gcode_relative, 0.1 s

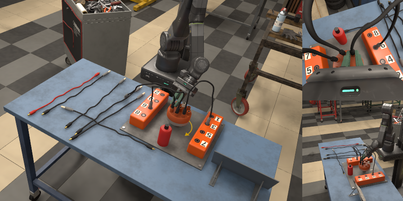R 485 227 153, 61 -18 -77, -27 -96 0, 14. Base. Camera 1569 529 1028, -73 -29 -62, -46 88 14

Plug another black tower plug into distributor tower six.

G91 G1 X-0.3 Y0.0 Z-2.9 A0.0 B0.0 C0.0 S0.1
